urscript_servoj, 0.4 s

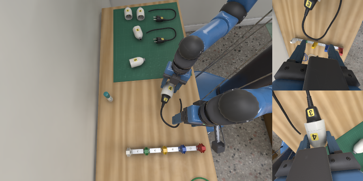R joints -40 13 99 0 -94 -23, 458 106 132, 23 20 -95, 88 -46 11, 49. L joints 12 -2 131 5 -111 -109, 438 272 201, 32 -1 -95, -93 16 -32, 66. Torso joints 743. Base. Camera 572 339 752, 5 -35 -93, -99 9 -9
servoj([-0.7017, 0.2336, 1.7222, 0.0082, -1.6459, -0.4012]) # right
rq_move(122) # right
servoj([0.2035, -0.0364, 2.2929, 0.0831, -1.9396, -1.8998]) # left
rq_move(75) # left
set_torso([0.743])
set_base([0.000, 0.000, 0.0000])

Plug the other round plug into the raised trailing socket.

servoj([-0.5922, 0.2836, 1.6506, -0.0178, -1.6356, -0.1382]) # right
rq_move(149) # right
servoj([0.3492, -0.0174, 2.3023, -0.0111, -1.9456, -1.9324]) # left
set_base([0.000, 0.000, -0.0001])
